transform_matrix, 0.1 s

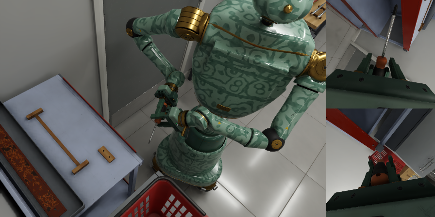R 256 -246 929, 100 0 -9, -7 61 -79, 32. L 286 -249 921, -1 -80 -60, 7 -60 80, 50. Base. Camera 870 -167 1838, -58 -7 -81, -31 94 14
right matrix: -0.053 -0.072 0.996 0.256 -0.792 0.610 0.002 -0.246 -0.608 -0.789 -0.089 0.929; gripper: 0.032
left matrix: 0.998 0.068 -0.014 0.286 0.030 -0.602 -0.798 -0.249 -0.063 0.796 -0.602 0.921; gripper: 0.050
base: 0.000 0.000 0.000

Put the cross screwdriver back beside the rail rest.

right matrix: -0.052 -0.071 0.996 0.256 -0.792 0.610 0.002 -0.246 -0.608 -0.789 -0.088 0.929; gripper: 0.022
left matrix: 0.998 0.068 -0.013 0.286 0.031 -0.602 -0.798 -0.250 -0.062 0.796 -0.602 0.920; gripper: 0.010
